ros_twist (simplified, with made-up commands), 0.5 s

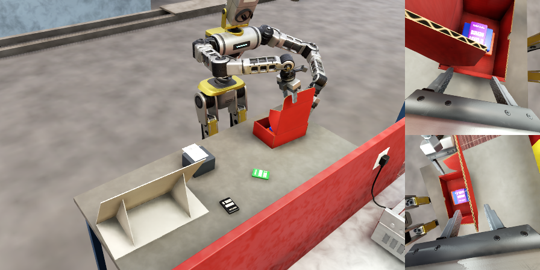R 514 -14 296, 1 33 -94, 100 -4 0, 52. L 442 187 100, -1 -50 -87, -100 3 -1, 85. Base. Camera 1462 -1205 1117, -66 47 -59, 56 83 3

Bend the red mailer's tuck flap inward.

right_twist: {linear: {x: 0.002, y: 0.074, z: -0.005}, angular: {x: -0.06, y: 0.00, z: 0.00}}
right_gripper: {position: 0.010}
left_twist: {linear: {x: 0.000, y: -0.001, z: -0.027}, angular: {x: 0.00, y: 0.00, z: 0.00}}
left_gripper: {position: 0.085}
cmd_vel: {linear: {x: 0.000, y: 0.000}, angular: {z: 0.000}}
